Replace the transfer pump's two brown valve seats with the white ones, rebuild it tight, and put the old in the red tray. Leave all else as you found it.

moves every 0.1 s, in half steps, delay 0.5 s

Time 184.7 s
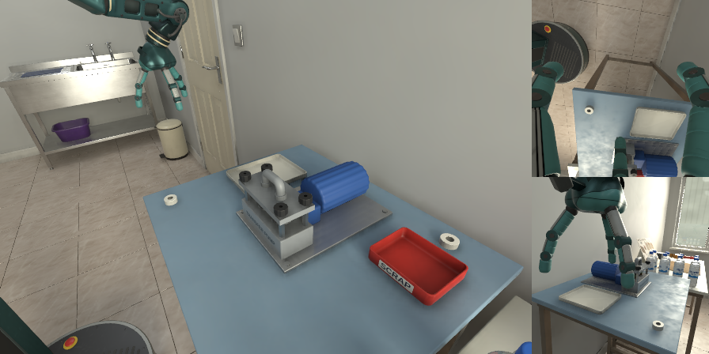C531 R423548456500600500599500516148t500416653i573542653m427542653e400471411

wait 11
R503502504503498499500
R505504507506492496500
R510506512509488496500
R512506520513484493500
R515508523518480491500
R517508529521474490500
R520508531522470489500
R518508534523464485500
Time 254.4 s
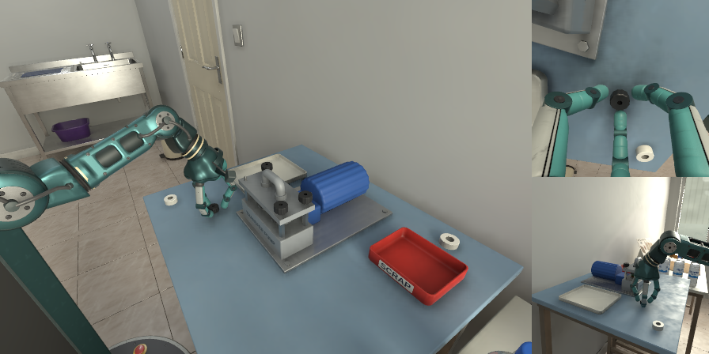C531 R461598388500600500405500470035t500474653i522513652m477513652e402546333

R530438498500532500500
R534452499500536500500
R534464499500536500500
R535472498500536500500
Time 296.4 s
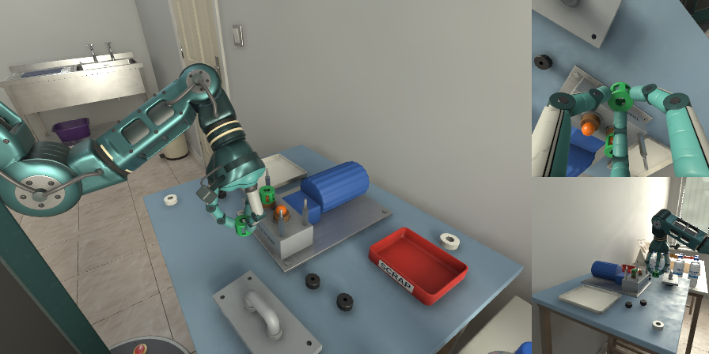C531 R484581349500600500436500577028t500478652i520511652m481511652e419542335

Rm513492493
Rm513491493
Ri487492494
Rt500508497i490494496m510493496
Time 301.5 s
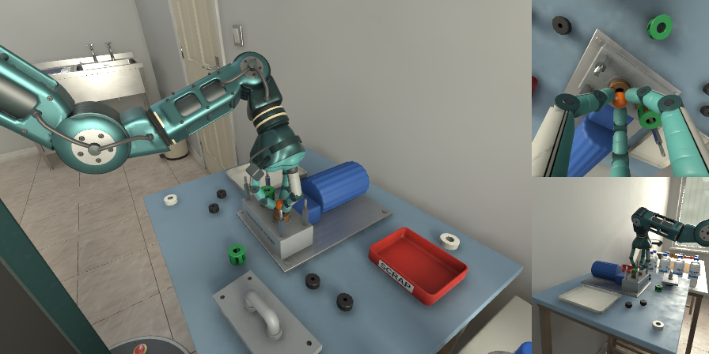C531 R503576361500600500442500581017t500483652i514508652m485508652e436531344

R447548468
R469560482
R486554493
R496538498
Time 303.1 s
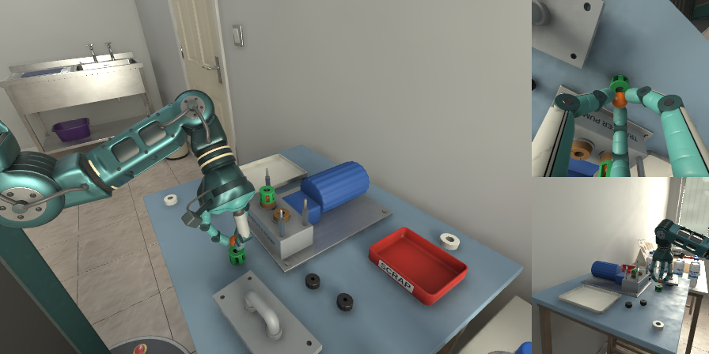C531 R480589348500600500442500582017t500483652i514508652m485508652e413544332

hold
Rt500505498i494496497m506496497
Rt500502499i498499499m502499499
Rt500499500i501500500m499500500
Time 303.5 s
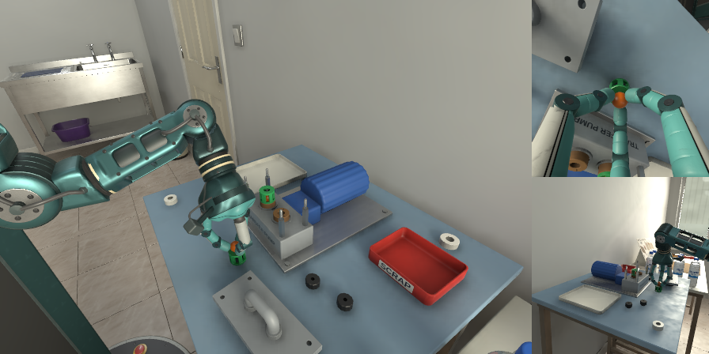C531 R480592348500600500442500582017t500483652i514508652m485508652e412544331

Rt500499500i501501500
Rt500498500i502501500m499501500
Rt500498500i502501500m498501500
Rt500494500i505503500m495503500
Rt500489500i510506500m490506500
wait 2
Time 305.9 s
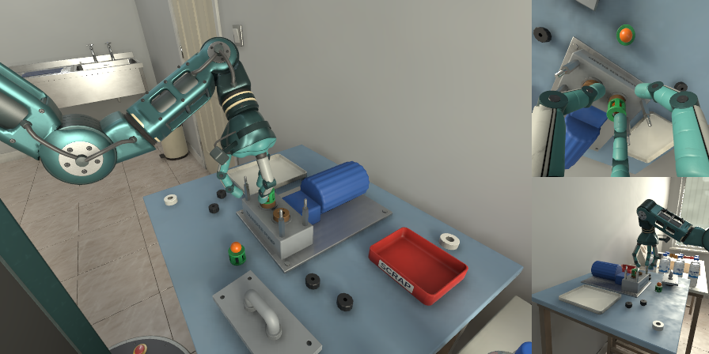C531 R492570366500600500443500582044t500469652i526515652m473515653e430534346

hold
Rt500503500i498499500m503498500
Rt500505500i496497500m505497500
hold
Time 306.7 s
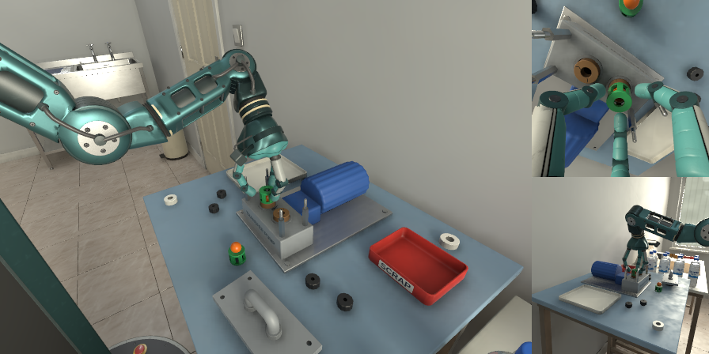C531 R496577373500600500443500582042t500471652i526515652m474515653e433530350

Rt500504498i495497498m506497497
Rt500508496i490494495m511494494
hold
R500498500
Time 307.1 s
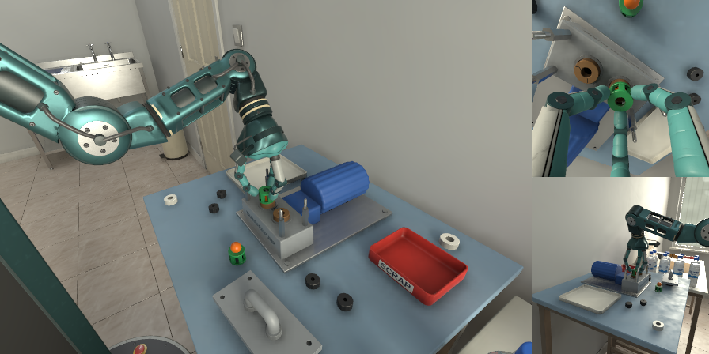C531 R496577373500600500443500582031t500476653i521512653m480512653e433530350

R500482500
R500462500
R495442497
R483434494500496500500
R458464490500484500500
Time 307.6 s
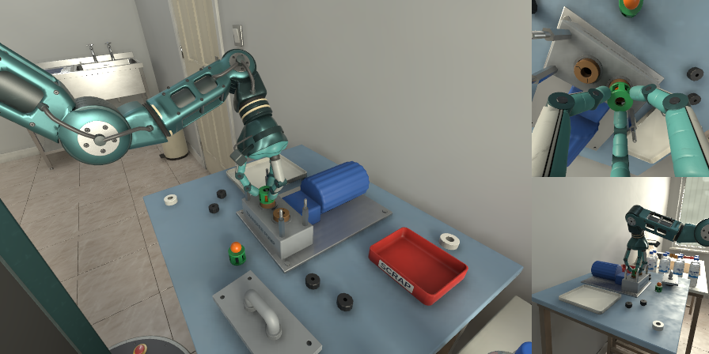C531 R496577373500600500443500582028t500477652i520511653m481511652e433530350

R432502483500474500500t500509496i489493494m512493494
R415526477500478500500t500510496i487493493m513492493
R411540477499488502500m514492493
R424554481499500502500t500509497i489494495m512493495
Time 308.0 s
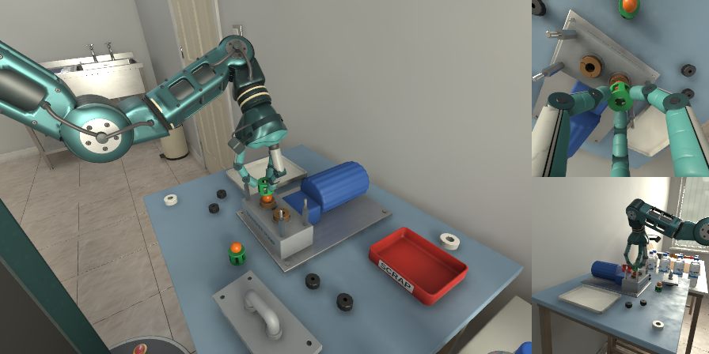C531 R496569373500600500443500582028t500477652i519511653m481511652e434529350

R445562485500512500500t500507497i491495496m509494496
R470558493500520500500m509494496
R490552497501524503500m510494496
R498562499501518503500
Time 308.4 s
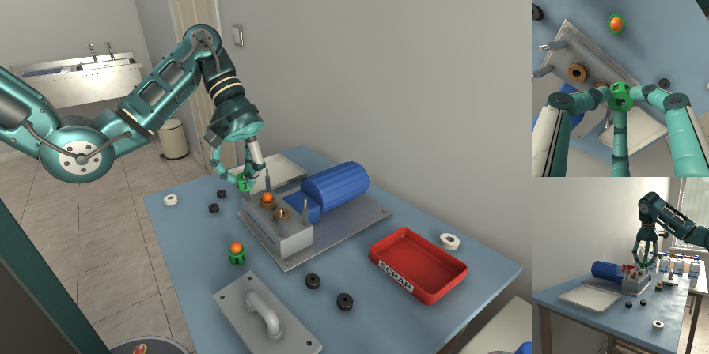C531 R483567369501600500432500573028t500477652i519511652m481511652e423537345

R500572500
R500560500
R500540500t500509497i489493495m512492494
R500520500t500508497i491494496m510493495
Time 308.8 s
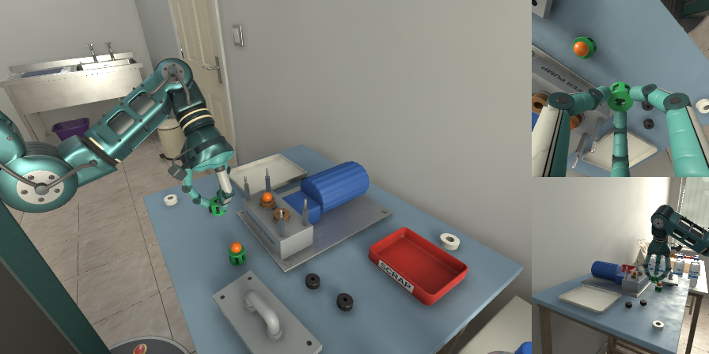C531 R470579366501600500437500578028t500477652i519511652m481511652e412543338

Rt500507497i491495496m510494495
hold
Rm509494496
Rt500505498i493496497m507495497
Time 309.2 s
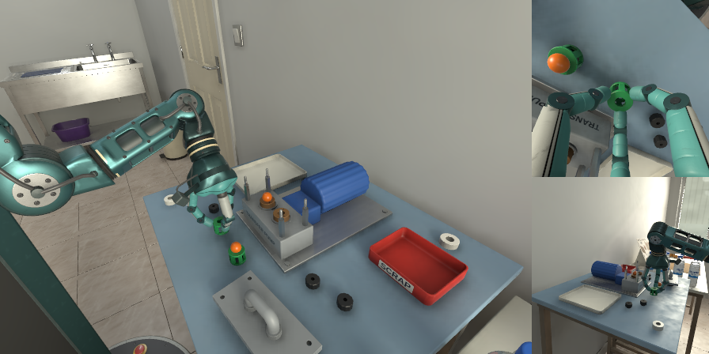C531 R470593366499600500443499582028t500477652i519511652m481511653e411543337

Rt500502499i498499499m502498499
Rt500499500i501500500m499500500
Rt500499500i501501500m499501500
Rt500498500i501501500m499501500
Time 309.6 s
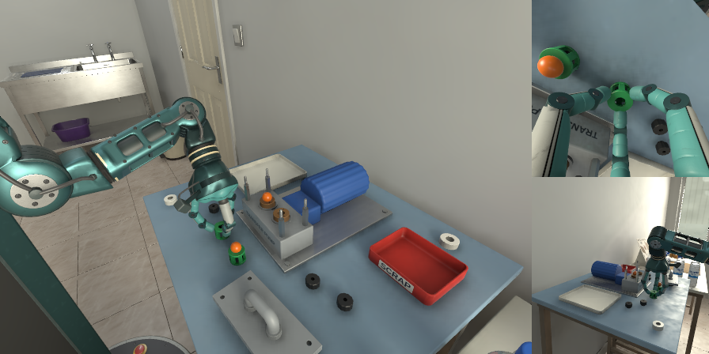C531 R470596366500600501443499582028t500477652i519511652m481511652e411543337

Rt500498500i502501500m498501500
Rt500496500i503502500m497502500
Rt500498500m496502500
Rt500498500
hold
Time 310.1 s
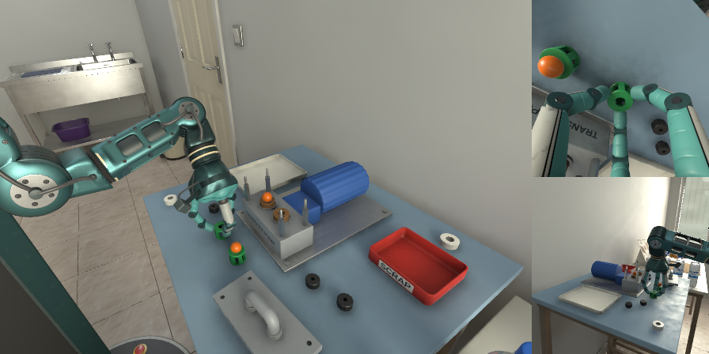C531 R470596366500600501443499582032t500476652i521512652m479512653e411543337

R500498500
R500484500
R500464500i501500500
R503442499500498500500
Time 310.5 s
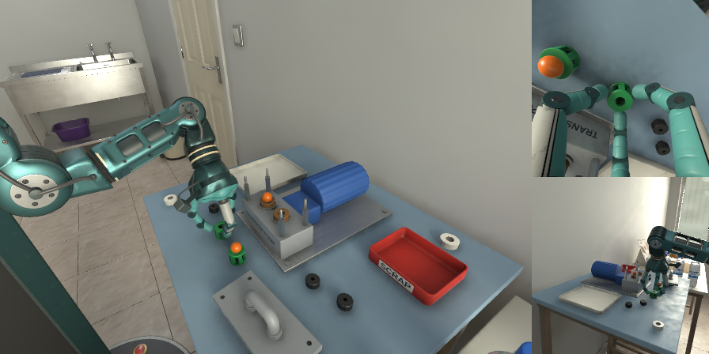C531 R470596366500600501443499582038t500472652i523514652m476514653e411543337

R508428497500494500500
R519426494498486499500
R533432492498480499500
R553450489500496500500
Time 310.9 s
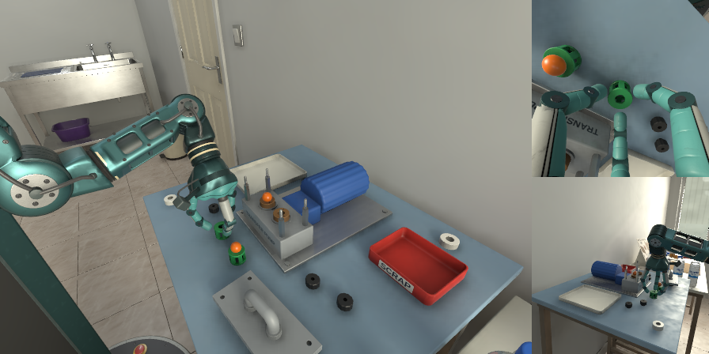C531 R470593366500600500443499582040t500472652i524514652m475515653e411543337

R572468492500516500500
R580482514500522500500
R579492538500516500500
R563518543500508500500
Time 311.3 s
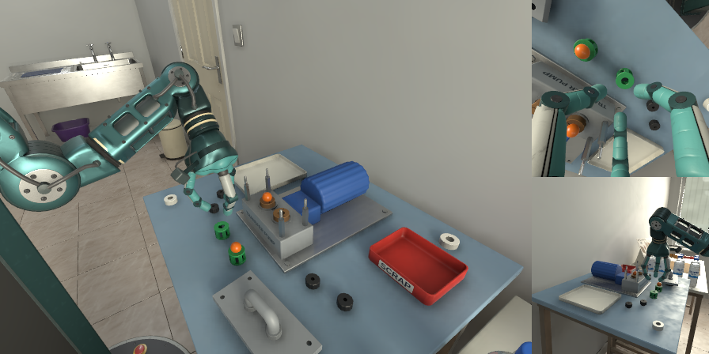C531 R473578365500600500437500578041t500472652i525514652m475515653e413542339

R542540537500504500500
R520544522
R505536507
R498522499
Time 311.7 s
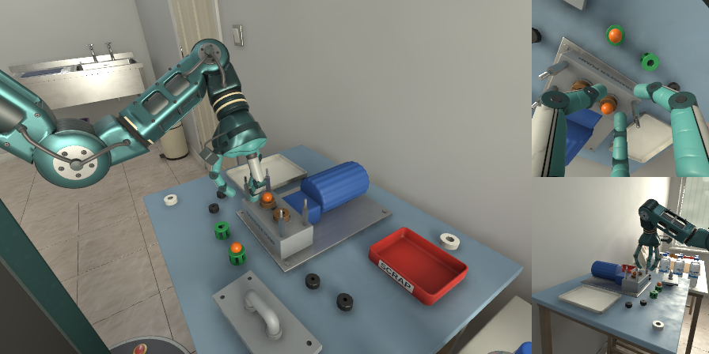C531 R489571367500600500444500583041t500472652i525514652m475515653e426536344

hold
hold
hold
Rt500504500i496498500m505497499
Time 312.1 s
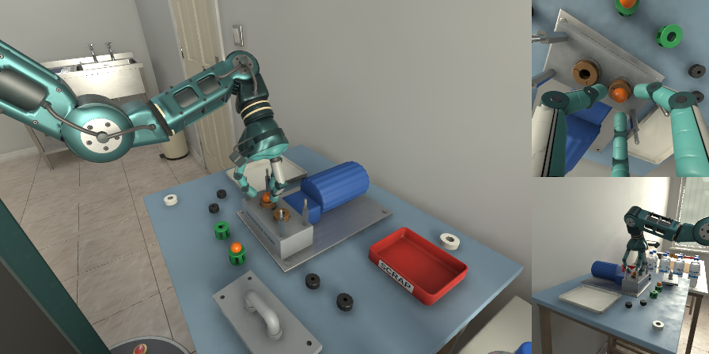C531 R497579373499600500447500585041t500472652i525514652m475515653e434529350

hold
Rt500504500i496498500m505497500
Rt500504500i496497500m504498500
Rt500504500i496498500m504498500
Rt500504500i496497500m504497500
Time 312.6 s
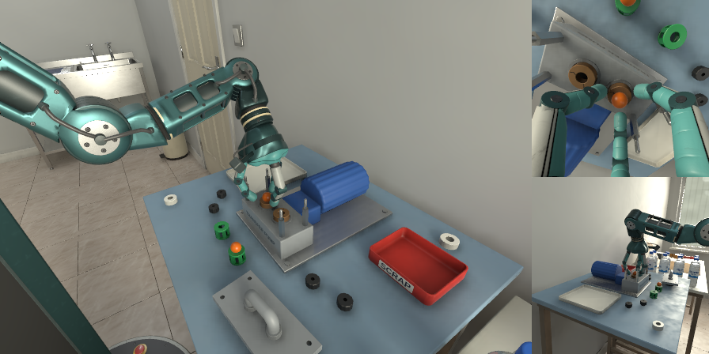C531 R496581373500600500447500585041t500472652i525514652m475515653e434530350

Rt500504500i496497500m504498500
Rt500504500i496497500m504498500
Rt500504500i495497500m504497500
Rt500499500i495497500m501500500
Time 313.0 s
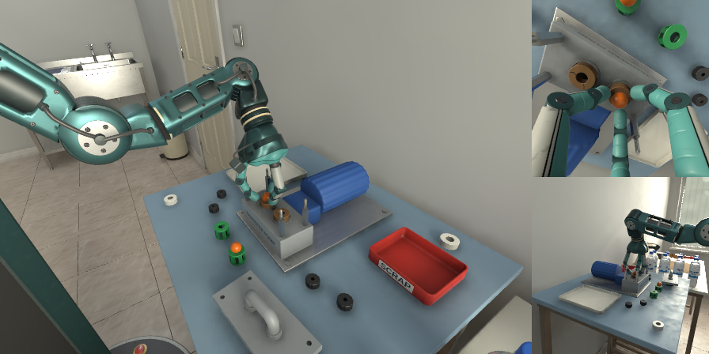C531 R496581373500600500447500585029t500477652i520512653m480511652e433530350

Rt500501500i498499499m502499499
Rt500505498i494497496m507496496
hold
Ri495497497
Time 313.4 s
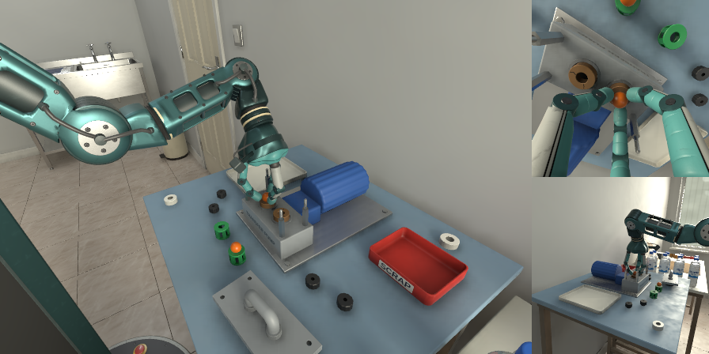C531 R496581373500600500447500585020t500481652i515509653m484509653e433530350

R500492500
R500476500
R491464491
R474460476500498500500
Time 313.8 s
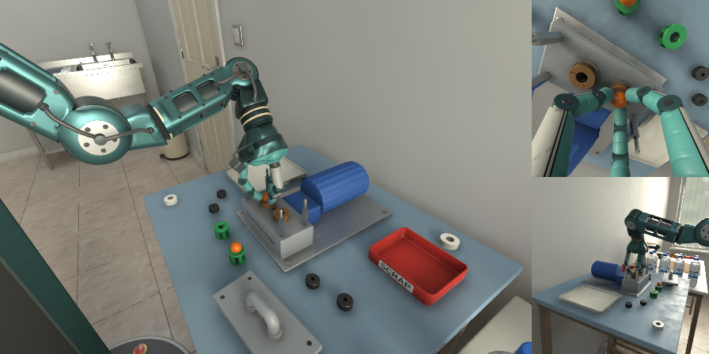C531 R496581373500600500447500585018t500482652i514508652m485509652e433530350

R455474461500496500500
R436496454500494500500
R425514466500488500500t500506497i494496497m507495497
R420520490500480500500i493496497m508495496
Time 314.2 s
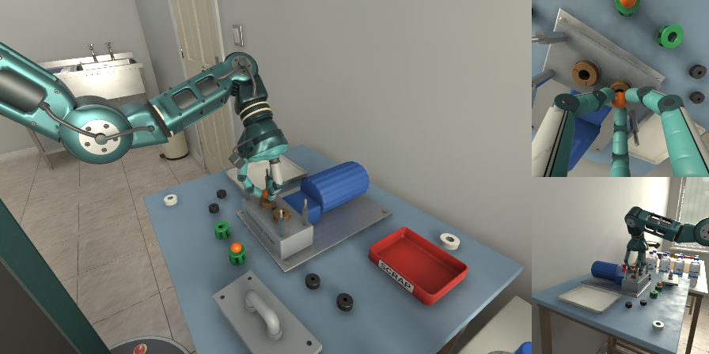C531 R496577373500600500447500585018t500482652i514508652m485509652e434530350

R429530507i494496497m507495496
R444544512499500502500t500504498i495497498m505496497
R466548510499508502500m505496498
R484540505m505496498
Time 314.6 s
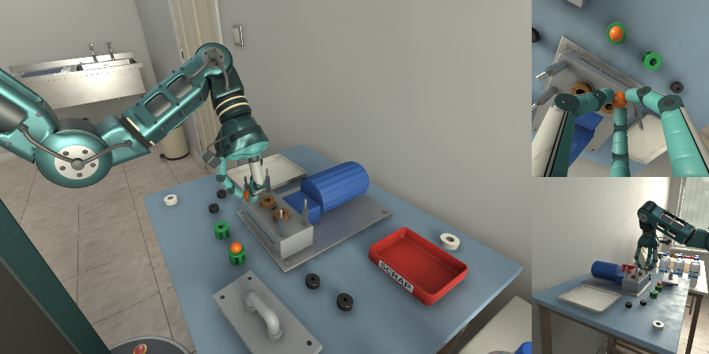C531 R485574365500600501443500582017t500482652i514508652m485509652e426536344

R496526503m505496497
R500512500
Rm505496497
hold
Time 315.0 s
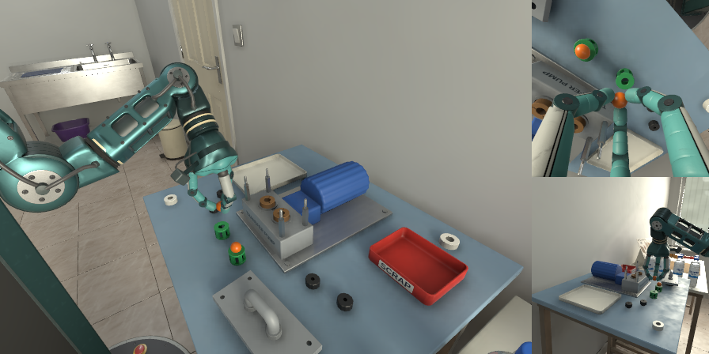C531 R471581366500600500439500579017t500482652i514508652m485509652e413543339

Rm505496498
R500504500m505496498
R498514499m505495498
R498522499m505495497
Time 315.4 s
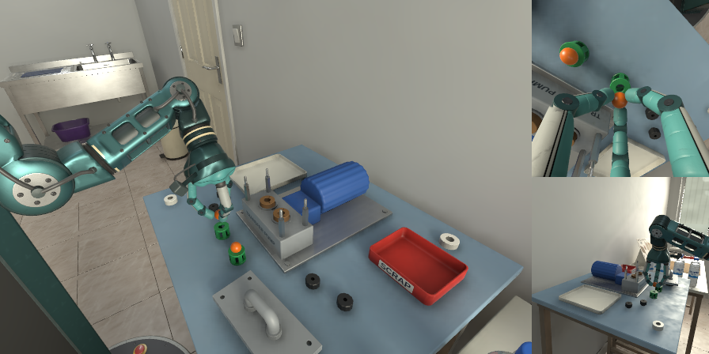C531 R470586366500600500440500580017t500482652i514508652m485509652e411543338

R498522499m505495497
R500520500m505495497
R500516500m505495497
R500510500m505495497
Rm505495497
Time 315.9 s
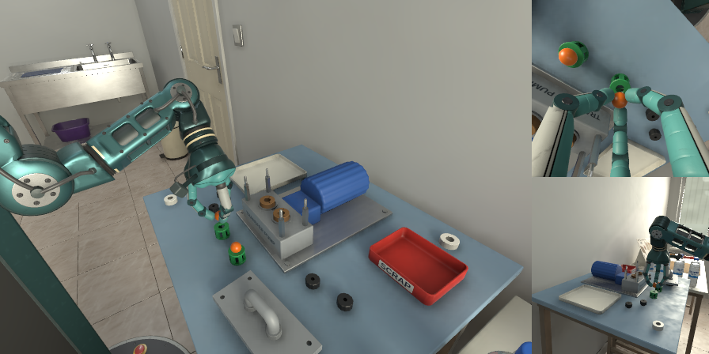C531 R470588366500600500440500580018t500482652i514508652m485509653e411543337

Rm505495497
Rm505495497
Rm505495497
Rt500502499i498498499m502498499
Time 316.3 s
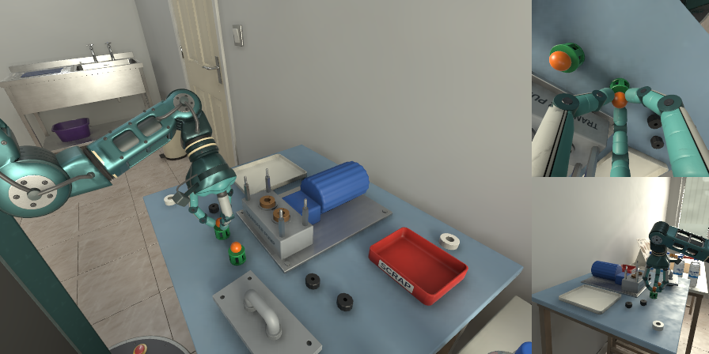C531 R470592366500600500440500580017t500482652i514508652m485509652e410544337

Rt500501500i499500500m500500501
Rt500499500i501501500m499500500
Rt500498500i502501500m499501500
Rt500497499m498501499
Rt500497500i503501500m497501500
Rt500492500i508505500m492504500
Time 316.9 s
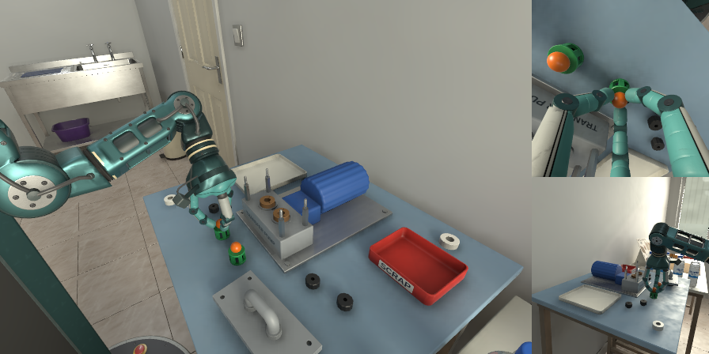C531 R470592366500600500440500580018t500482652i514508652m485509652e410544337

Rt500491501i510506500m491505500
hold
Rt500496500i505503500
Rm498501500
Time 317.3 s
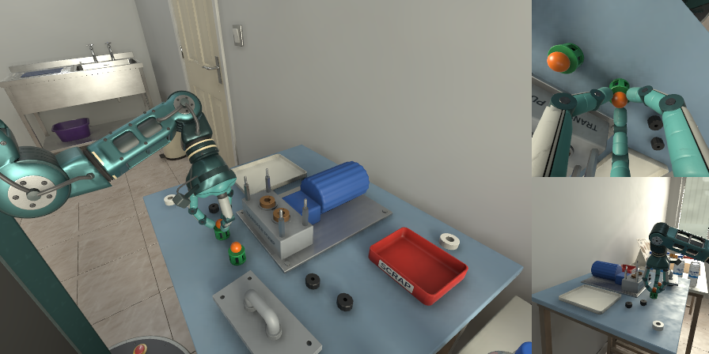C531 R470592366500600500440500580022t500479652i516509653m483510652e410544337

hold
R500490500
R500470500
R507448499500494500500
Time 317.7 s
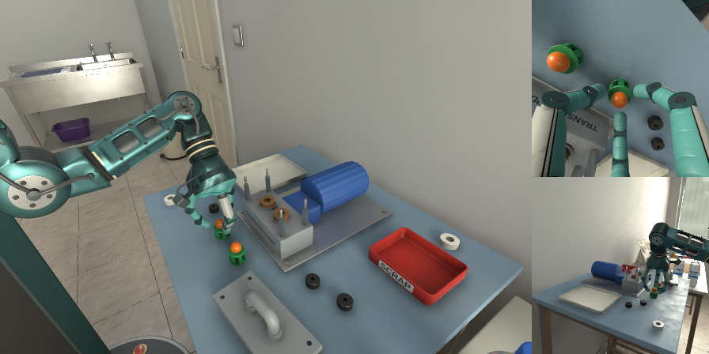C531 R470592366500600500440500580042t500470653i525515653m475515652e410544337

R518430496500486500500
R529430492500476500500
R537446490498468499500
R543464491498464499500
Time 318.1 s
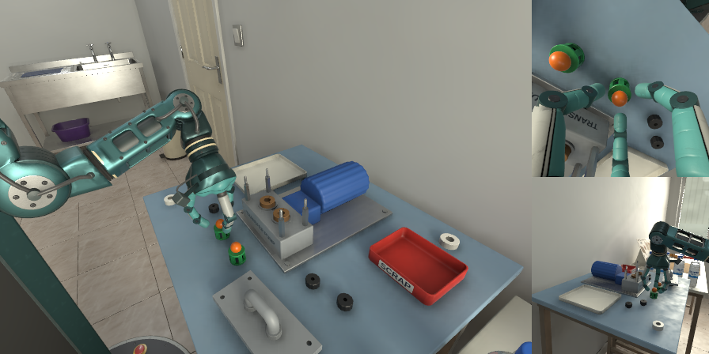C531 R470591366500600500440500580044t500469652i526515653m474515653e410544337

R543478491500464500500
R545484496500464500500
R543484504500464500500
R540484514500464500500
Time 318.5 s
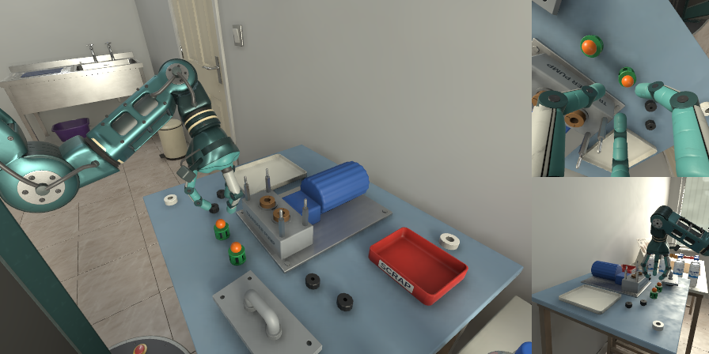C531 R474577365500600500429500571044t500469652i527515653m474515653e413543338

R537486524501464498500
R534494526501464498500
R532502530501464498500
R528524528500468500500
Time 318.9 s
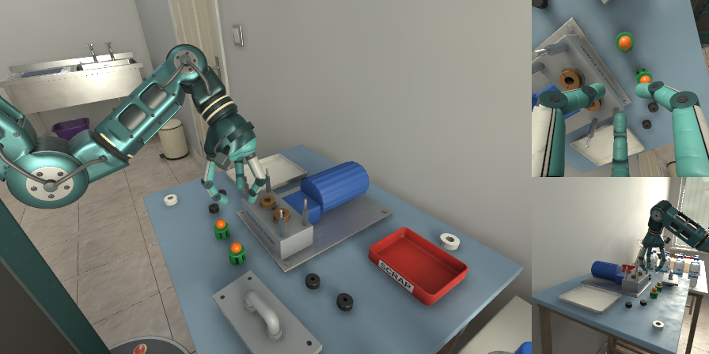C531 R484572364500600500413500549044t500469652i527515653m474515653e418541339

R523554521500476500500
R516566513501484498500
R506556505501492498500
R500536500
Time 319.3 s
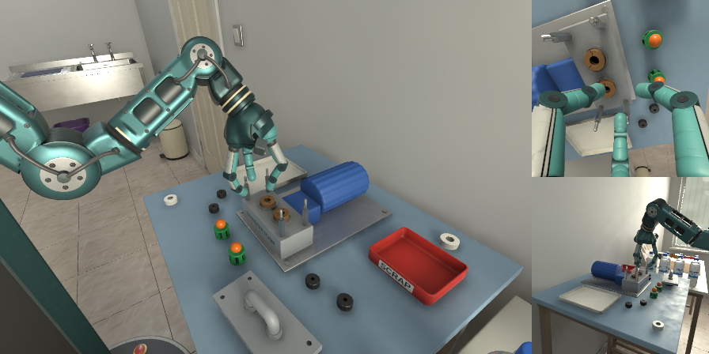C531 R492570369500600500403500523044t500469652i527515653m474515653e423539340

hold
hold
hold
R500500500
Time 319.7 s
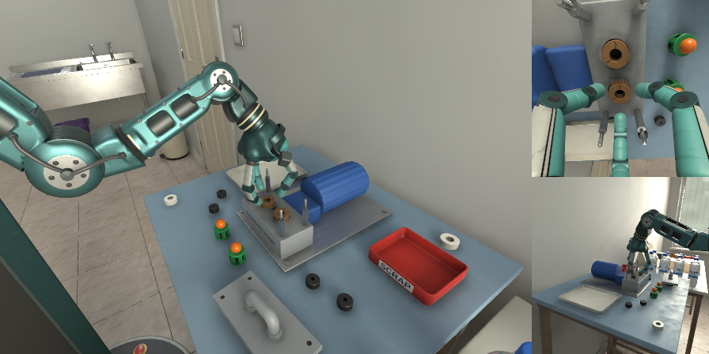C531 R497581373500600500400500506044t500469652i527515653m474515653e425538341

Rt500504500i495497500m504497500
hold
Rt500504500m504497500
Rt500504500i495497500m505497500
Rt500504500i495497500
Rt500504500i495497500m505497500
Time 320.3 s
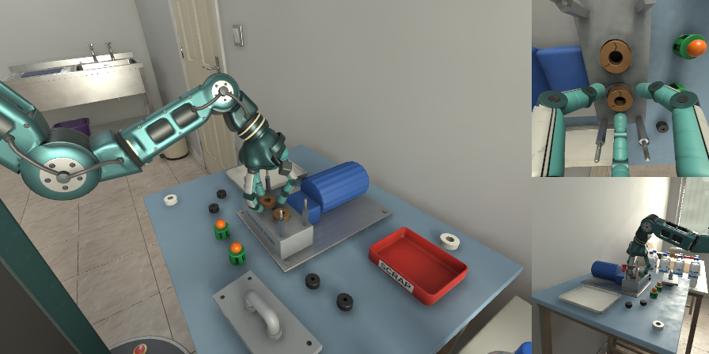C531 R497584373501600500400501506044t500469652i527515653m474515653e424539340

Rt500502499i497498498m503498498
Rt500506497i491495495m510494495
Rt500511495i485491492m515491492
Rt500513495i484491492m516490492
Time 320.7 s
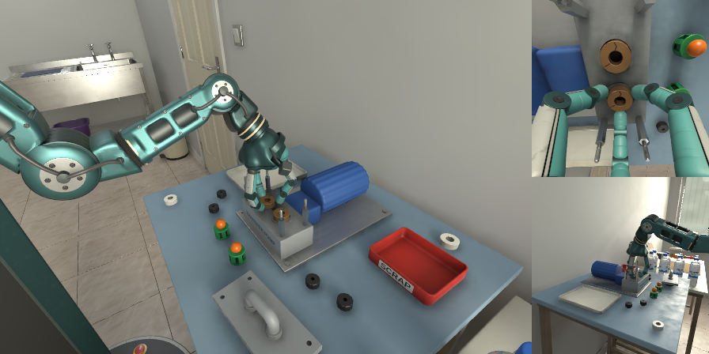C531 R496584373501600500400501506034t500474652i521512653m478513653e423539340

R500490500t500512495i484491492
R501472498
R504450493502502501500
R507432481
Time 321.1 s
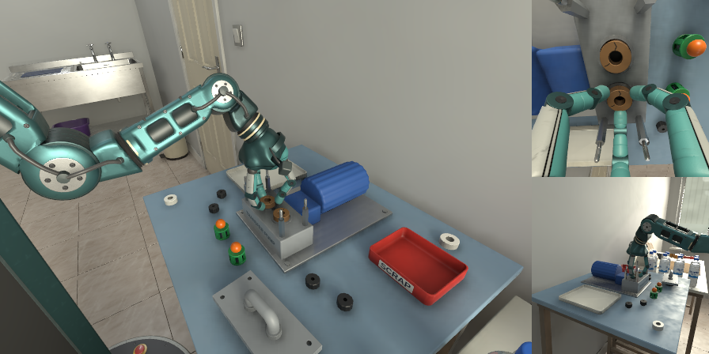C531 R496584373501600500400501506030t500476652i519511652m480511652e423539340

R516428461499504502500
R527440435499508502500
R534460416500512500500
R538480407500514500500
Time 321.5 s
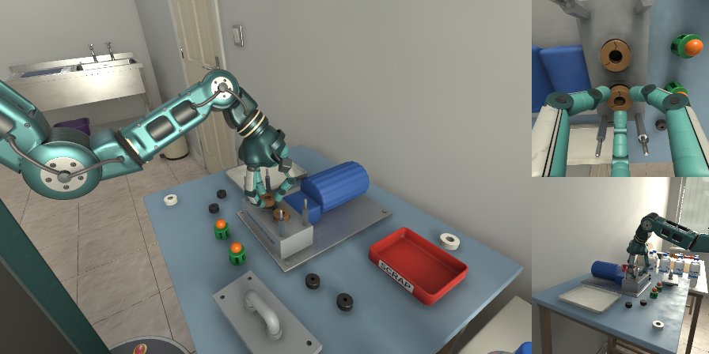C531 R497581373501600500400501506028t500477652i519511652m481511652e424538340

R540492404500514500500
R540498404500512500500
R540502404498512499500
R539506406498514499500
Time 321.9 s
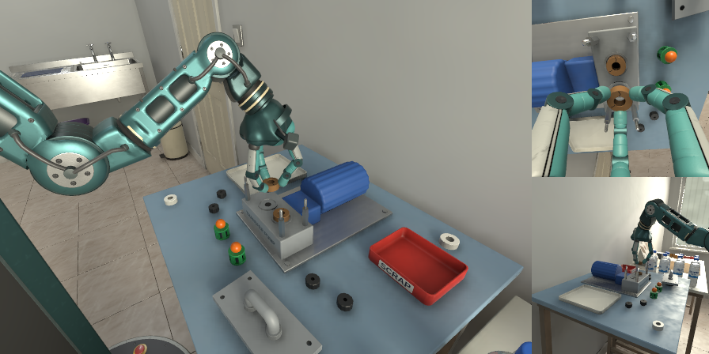C531 R500567364500600500401500510028t500477652i519511652m481511652e429536339

R536522413498512499500
R531548422500510500500
R524570445500508500500
R513580471
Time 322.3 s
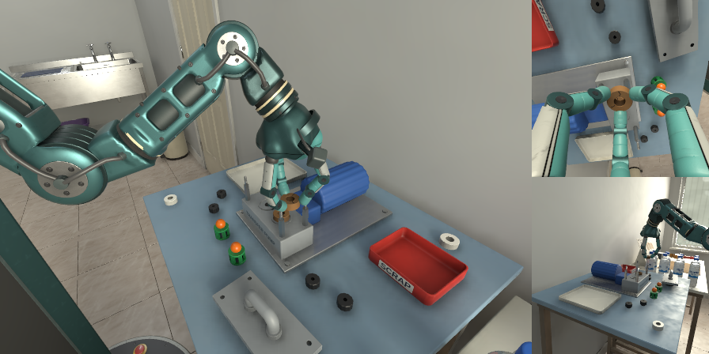C531 R509564343500600501402500520028t500477652i519511652m481511652e434535331

R504574488
R499556497
R499534502
R499514502
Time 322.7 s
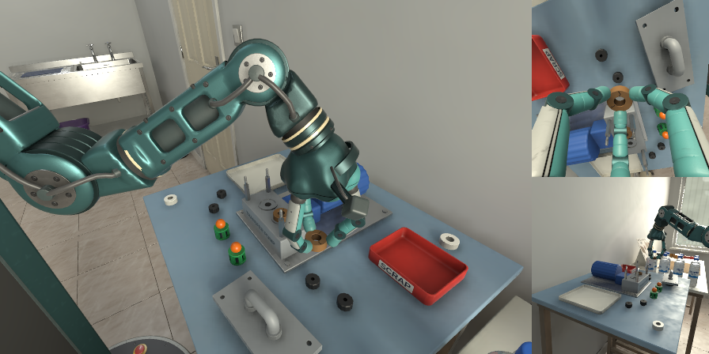C531 R517570324499600501404499529028t500477652i519511652m481511652e438534324

hold
hold
hold
B508500504
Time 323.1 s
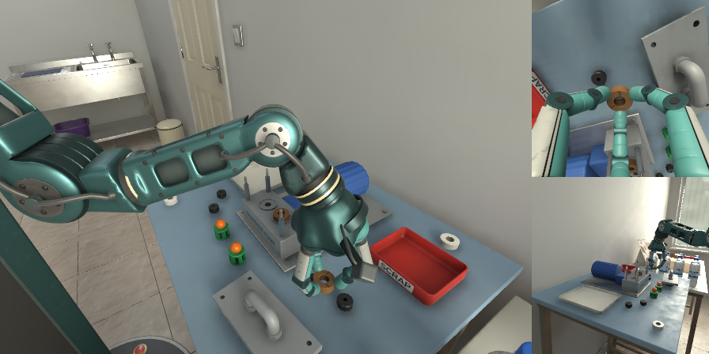C531 R518585320499600500405499530028t500477652i519511652m481511652e436535322

B521500512
R505502498500502500500 B535501521
R510506498 B546501527
B555501530
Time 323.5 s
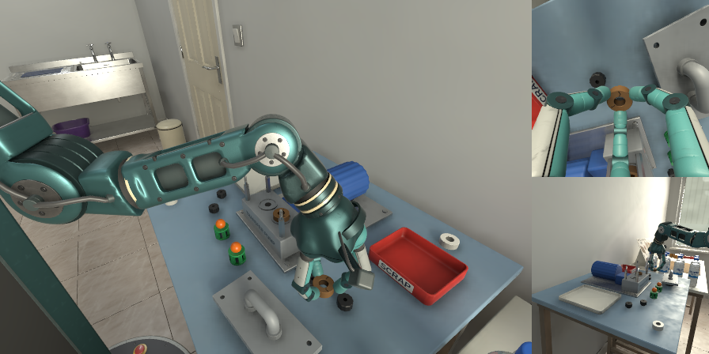C531 R518587320500600500405500530028t500477652i519511652m481511652e436535322

R506504501 B559502533
B558502535
B553502531
B546501525
